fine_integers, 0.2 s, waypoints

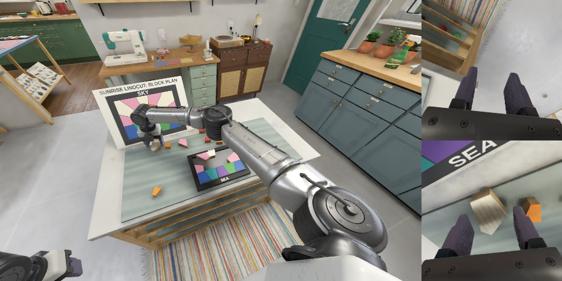R 684 -340 791, 0 0 -100, -79 -62 0, 60. L 520 132 821, 0 1 -100, 35 94 1, 42. Base. Head -60 47. Camera 200 -69 1327, 34 -59 -74, -87 -50 0
68392,-34022,79121,-28249,13737,14,5981,52017,13165,82078,5585,30893,96,4213,0,0,0,-10493,8287

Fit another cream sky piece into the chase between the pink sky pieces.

68392,-34022,78321,-28163,13837,-6,5981,52037,13129,82097,5785,30847,31,4213,-44,-38,-8,-10466,8291
